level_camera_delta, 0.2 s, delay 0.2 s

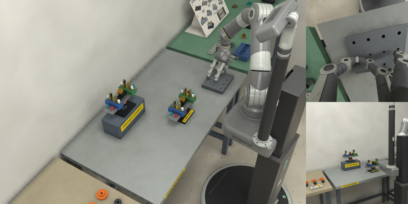R 367 1434 1765, 0 100 0, -74 0 -67, 7, tips 0 -16 175, 30 109 169, 0 14 177, -30 109 170. Base. Camera 1494, -4 69 72, 100 6 0

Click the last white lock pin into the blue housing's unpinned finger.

R475456475500499500493t500522490i500496503m500466481r500495502 B500500500
